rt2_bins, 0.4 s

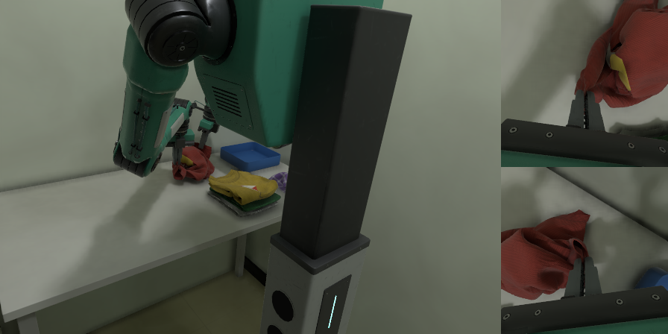R 717 -221 97, 16 18 -97, 65 -76 -3, 3. L 611 -49 95, 14 -3 -99, -24 -97 0, 3. Base. Camera -491 525 603, 70 -60 -38, -62 -78 9

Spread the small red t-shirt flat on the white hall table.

0 113 141 160 134 116 100 255 132 167 161 123 109 137 255 128 128 128
